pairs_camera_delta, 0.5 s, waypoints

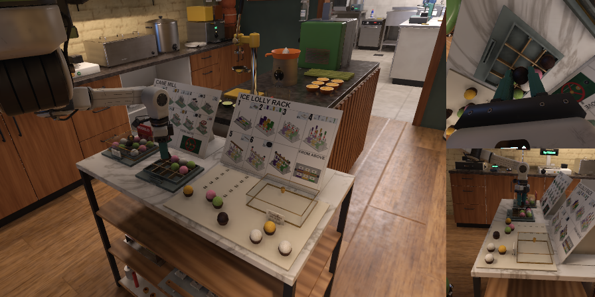R -229 18 1135, 4 88 47, -18 -45 87, 32. Base. Camera 1450, -4 -88 -47

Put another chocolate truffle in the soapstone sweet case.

position x=-2 y=+1 z=+6 rotation rx=+0.4 ry=-0.1 rz=+0.1 grip=-2 | base forward=+0 left=+0 turn_left=+0.0
